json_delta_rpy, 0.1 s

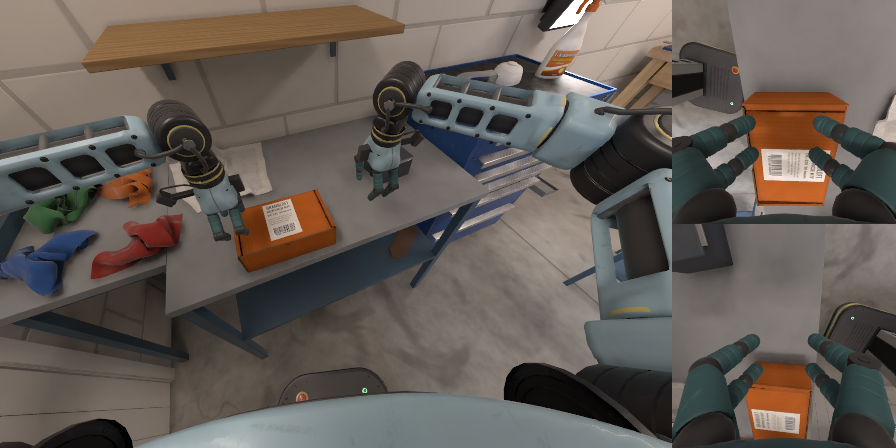R 530 -139 143, 14 4 -99, -95 -27 -14, 49, tips 19 -33 131, 19 33 131, -19 33 131, -19 -33 131. L 453 181 122, 1 -1 -100, 96 27 0, 53, tips 19 35 117, 19 -34 117, -19 -34 117, -19 34 117. Base. Head -6 52. Camera 129 -7 514, 61 -6 -79, -10 -99 0

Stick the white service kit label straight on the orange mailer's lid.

{"right": {"grip": 0.45}, "left": {"position": {"x": -3.7, "y": 23.3, "z": 4.5}, "grip": 0.57, "thumb": {"thumb_x": 0.0, "thumb_y": -0.2, "thumb_z": -1.1}}}
